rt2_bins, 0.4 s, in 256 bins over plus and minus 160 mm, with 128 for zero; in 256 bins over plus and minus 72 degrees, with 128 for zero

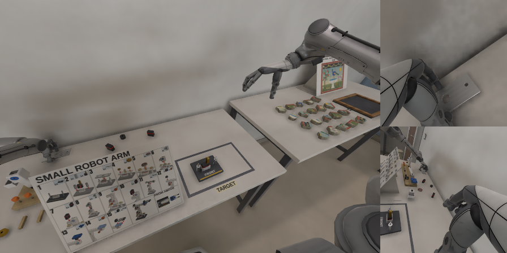R 619 -427 353, -9 25 -96, 49 85 17, 104, tips 9 -10 133, 25 112 135, 6 113 135, -11 113 131. L 756 632 5, 1 0 -100, -98 -20 -2, 30, tips 14 -18 122, 16 -83 124, 7 -47 80, -11 -43 72. Base. Camera 139 -17 638, 74 -15 -66, -20 -98 0

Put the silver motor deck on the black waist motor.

0 128 128 128 128 128 128 0 128 128 128 128 128 128 128 128 128 128 128 128 128 127 128 128 128 128 192 129 124 128 128 128 128 128 128 128 128 128 128 128 128 128
